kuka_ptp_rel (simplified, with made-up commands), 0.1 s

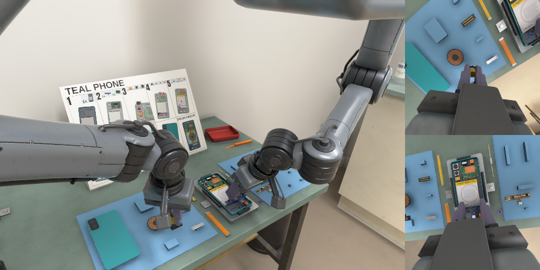R joints 10 21 -108 98 77 -65 33, 187 -41 49, 49 1 -87, 1 -100 -1, 35. L joints 0 52 -68 117 -14 -54 46, 190 152 57, 18 -18 -97, -71 -71 0, 14. Torso joints 617. Base. Camera -221 378 521, 71 -52 -47, -57 -82 4

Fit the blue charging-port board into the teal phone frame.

R: GRIP(29.5)
L: GRIP(0.0)
